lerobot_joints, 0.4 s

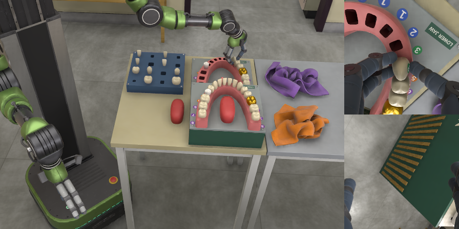R joints 0 16 88 0 -112 0, 618 -220 162, 53 0 -85, 85 0 53, 126, tips 0 -75 146, 12 74 147, -12 74 147. L joints 65 25 56 -11 -43 -162, 320 763 59, 0 -1 -100, 22 98 -1, 16, tips 0 18 144, 12 -15 146, -12 -16 146. Torso joints 767. Base. Camera 1276 -369 1153, -55 44 -71, 62 79 1
{"right_j1.pos": 0.1, "right_j2.pos": 15.5, "right_j3.pos": 88.1, "right_j4.pos": 0.1, "right_j5.pos": -111.8, "right_j6.pos": -0.1, "right_grip.pos": 100, "right_thumb_x.pos": 0.0, "right_thumb_y.pos": -74.8, "right_thumb_z.pos": 145.6, "right_index_x.pos": 11.5, "right_index_y.pos": 73.6, "right_index_z.pos": 146.7, "right_middle_x.pos": -11.5, "right_middle_y.pos": 73.6, "right_middle_z.pos": 146.7, "left_j1.pos": 64.9, "left_j2.pos": 25.0, "left_j3.pos": 56.2, "left_j4.pos": -11.2, "left_j5.pos": -43.1, "left_j6.pos": -162.0, "left_grip.pos": 13, "left_thumb_x.pos": 0.0, "left_thumb_y.pos": 18.1, "left_thumb_z.pos": 144.1, "left_index_x.pos": 11.5, "left_index_y.pos": -14.5, "left_index_z.pos": 146.0, "left_middle_x.pos": -11.5, "left_middle_y.pos": -15.8, "left_middle_z.pos": 146.2, "t1.pos": 767.1, "forward.pos": 0.0, "left.pos": 0.0, "turn_left.pos": 0.0}

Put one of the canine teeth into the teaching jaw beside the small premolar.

{"right_j1.pos": 0.2, "right_j2.pos": 15.4, "right_j3.pos": 88.3, "right_j4.pos": 0.1, "right_j5.pos": -111.8, "right_j6.pos": -0.2, "right_grip.pos": 100, "right_thumb_x.pos": 0.0, "right_thumb_y.pos": -74.8, "right_thumb_z.pos": 145.6, "right_index_x.pos": 11.5, "right_index_y.pos": 73.6, "right_index_z.pos": 146.8, "right_middle_x.pos": -11.5, "right_middle_y.pos": 73.6, "right_middle_z.pos": 146.8, "left_j1.pos": 64.9, "left_j2.pos": 19.4, "left_j3.pos": 72.7, "left_j4.pos": -13.1, "left_j5.pos": -55.1, "left_j6.pos": -158.4, "left_grip.pos": 19, "left_thumb_x.pos": 0.0, "left_thumb_y.pos": 21.1, "left_thumb_z.pos": 144.1, "left_index_x.pos": 11.5, "left_index_y.pos": -20.6, "left_index_z.pos": 145.9, "left_middle_x.pos": -11.5, "left_middle_y.pos": -21.8, "left_middle_z.pos": 146.2, "t1.pos": 767.3, "forward.pos": 0.0, "left.pos": 0.0, "turn_left.pos": 0.0}
